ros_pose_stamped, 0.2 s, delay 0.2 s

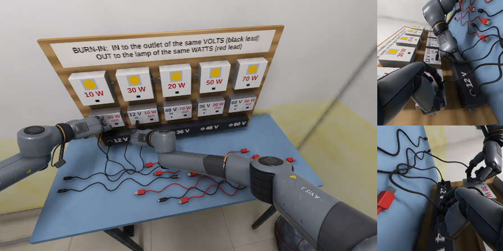R 611 232 74, 66 17 -73, -4 98 18, 1, tips 16 33 107, 25 57 110, 6 45 63, -14 43 56. L 581 370 177, 71 13 -69, -36 91 -20, 1, tips 16 -33 107, 25 -57 109, 6 -45 64, -14 -43 57. Base. Camera 128 2 671, 70 2 -72, 3 -100 0
right_pose: {position: {x: 0.6109, y: 0.2323, z: 0.0743}, orientation: {x: 0.012, y: 0.931, z: 0.093, w: 0.353}}
right_gripper: {position: 0.0010}
right_thumb: {thumb_x: 0.0165, thumb_y: 0.0334, thumb_z: 0.1074}
right_index: {index_x: 0.0248, index_y: 0.0569, index_z: 0.1096}
right_middle: {middle_x: 0.0056, middle_y: 0.0449, middle_z: 0.0633}
right_ring: {ring_x: -0.0136, ring_y: 0.0432, ring_z: 0.0561}
left_pose: {position: {x: 0.5811, y: 0.3699, z: 0.1772}, orientation: {x: -0.209, y: 0.895, z: -0.019, w: 0.393}}
left_gripper: {position: 0.0013}
left_thumb: {thumb_x: 0.0162, thumb_y: -0.0331, thumb_z: 0.1072}
left_index: {index_x: 0.0248, index_y: -0.0567, index_z: 0.1093}
left_middle: {middle_x: 0.0056, middle_y: -0.0451, middle_z: 0.0639}
left_ring: {ring_x: -0.0136, ring_y: -0.0432, ring_z: 0.0568}
base: {forward: 0.0000, left: 0.0000, turn_left: 0.000}

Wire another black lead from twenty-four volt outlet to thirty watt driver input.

right_pose: {position: {x: 0.6191, y: 0.2339, z: 0.0730}, orientation: {x: 0.012, y: 0.931, z: 0.093, w: 0.353}}
right_gripper: {position: 0.0000}
right_thumb: {thumb_x: 0.0206, thumb_y: 0.0533, thumb_z: 0.0973}
right_index: {index_x: 0.0238, index_y: 0.0389, index_z: 0.0966}
right_middle: {middle_x: 0.0056, middle_y: 0.0450, middle_z: 0.0632}
right_ring: {ring_x: -0.0135, ring_y: 0.0433, ring_z: 0.0560}
left_pose: {position: {x: 0.5901, y: 0.3726, z: 0.1773}, orientation: {x: -0.208, y: 0.892, z: -0.017, w: 0.402}}
left_gripper: {position: 0.0004}
left_thumb: {thumb_x: 0.0203, thumb_y: -0.0509, thumb_z: 0.0981}
left_index: {index_x: 0.0238, index_y: -0.0396, index_z: 0.0971}
left_middle: {middle_x: 0.0056, middle_y: -0.0452, middle_z: 0.0638}
left_ring: {ring_x: -0.0135, ring_y: -0.0432, ring_z: 0.0569}
base: {forward: 0.0001, left: 0.0000, turn_left: -0.001}
